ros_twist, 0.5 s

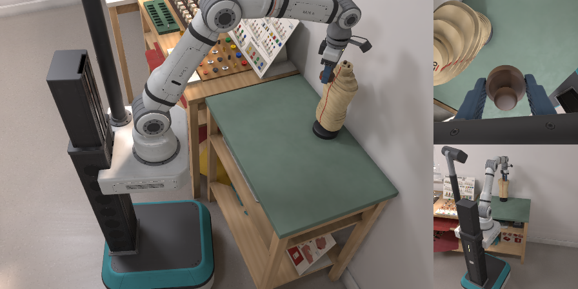R 639 87 334, 0 0 -100, -53 -85 0, 47. Base. Camera 183 -897 1156, 6 65 -76, 100 -8 1

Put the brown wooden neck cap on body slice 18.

twist: {linear: {x: 0.148, y: 0.101, z: 0.053}, angular: {x: -0.01, y: 0.01, z: 0.07}}
gripper: {position: 0.036}
cmd_vel: {linear: {x: 0.000, y: 0.000}, angular: {z: 0.000}}
